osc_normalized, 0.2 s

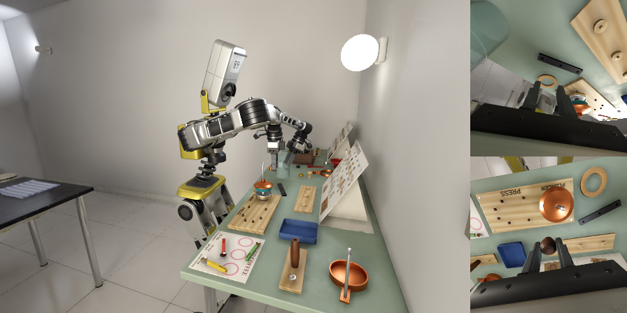R 321 2 1000, 0 0 -100, -9 100 0, 28. L 333 255 943, -39 -23 -89, 50 -87 0, 32. Base. Camera 549 -974 1314, -38 89 -26, 92 38 -5

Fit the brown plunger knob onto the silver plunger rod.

[-0.071, 0.057, 0.110, 0.001, -0.002, 0.493, 1.00, 0.000, 0.000, 0.000, 0.000, 0.000, 0.000, 0.41, 0.000, 0.000, 0.000]
